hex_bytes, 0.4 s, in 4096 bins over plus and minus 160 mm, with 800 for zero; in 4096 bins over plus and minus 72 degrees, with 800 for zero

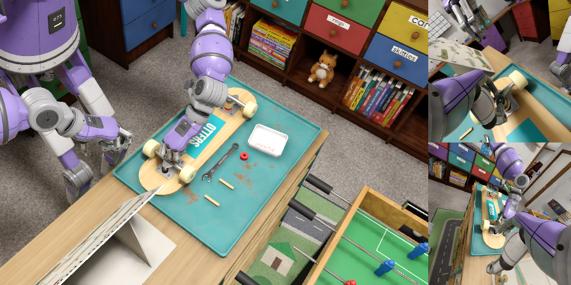R -198 789 566, 0 100 0, 92 0 40, 75, tips 15 2 124, 23 91 125, 6 92 125, -10 40 66. L -27 905 641, 1 100 1, 71 -1 70, 7, tips 18 -31 107, 18 -63 108, 6 -44 74, -10 -41 66. Base. Camera 967, 7 79 60, 100 -9 0

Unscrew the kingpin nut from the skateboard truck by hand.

80080080080080080039280080080080080080080080080080080080081B7E38007FD801D43EC6800800800800800800800800800800800800800800800
